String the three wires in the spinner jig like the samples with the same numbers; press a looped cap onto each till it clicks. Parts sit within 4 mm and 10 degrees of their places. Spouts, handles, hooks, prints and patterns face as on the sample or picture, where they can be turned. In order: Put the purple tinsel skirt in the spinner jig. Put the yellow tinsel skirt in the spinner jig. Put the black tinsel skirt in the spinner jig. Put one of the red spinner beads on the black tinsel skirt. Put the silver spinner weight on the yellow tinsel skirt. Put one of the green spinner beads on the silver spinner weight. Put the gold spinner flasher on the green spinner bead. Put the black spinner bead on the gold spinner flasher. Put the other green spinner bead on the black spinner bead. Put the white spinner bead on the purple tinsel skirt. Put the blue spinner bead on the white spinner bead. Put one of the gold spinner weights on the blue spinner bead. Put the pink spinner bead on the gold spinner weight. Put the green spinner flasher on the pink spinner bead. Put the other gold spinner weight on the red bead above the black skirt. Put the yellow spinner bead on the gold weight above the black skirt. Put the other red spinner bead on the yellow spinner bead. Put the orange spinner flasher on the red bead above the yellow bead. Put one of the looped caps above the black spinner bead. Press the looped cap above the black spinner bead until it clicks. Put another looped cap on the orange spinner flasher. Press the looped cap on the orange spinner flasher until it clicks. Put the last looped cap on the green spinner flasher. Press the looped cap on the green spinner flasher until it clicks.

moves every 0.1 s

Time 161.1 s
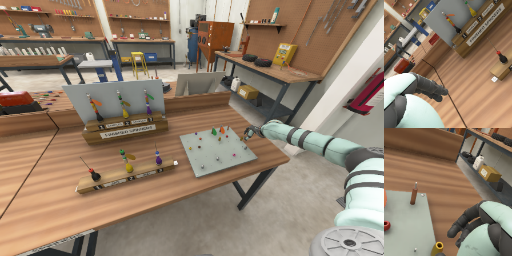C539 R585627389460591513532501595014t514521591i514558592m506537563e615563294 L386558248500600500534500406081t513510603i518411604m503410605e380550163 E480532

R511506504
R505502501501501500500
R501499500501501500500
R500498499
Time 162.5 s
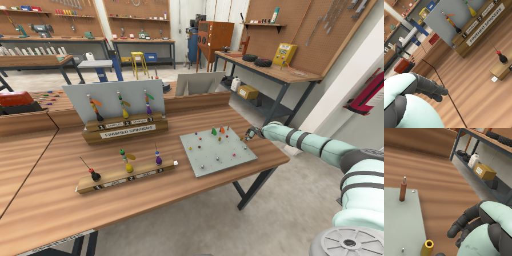C539 R587630391460591515535500594014t514521591i514558592m506537563e614565295 L386558248500600500534500406081t513510603i518411604m503410605e380550163 E480532

R490509503
R490513502e492508508
R494512501e494506505
R499508500
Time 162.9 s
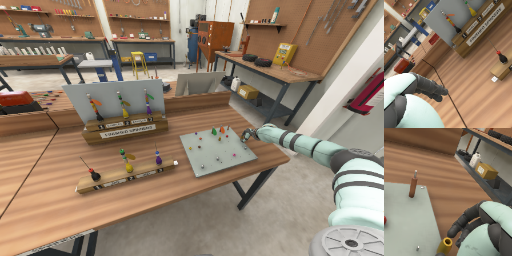C540 R583635392460591515535500594014t514521591i514558592m506537563e611568297 L386558248500600500534500406081t513510603i518411604m503410605e380550163 E480532

R501504498
R500500498
hold
hold
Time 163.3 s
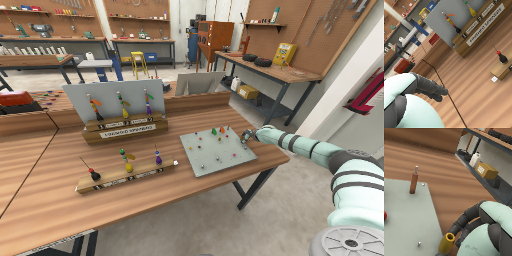C539 R584636392460591515535500594014t514521591i514558592m506537563e611568297 L386558248500600500534500406081t513510603i518411604m503410605e380550163 E480532

Rt500503500i500497500
Rt500505500i500495500
Ri500495500
Ri501495500
Rt501502500i501495500
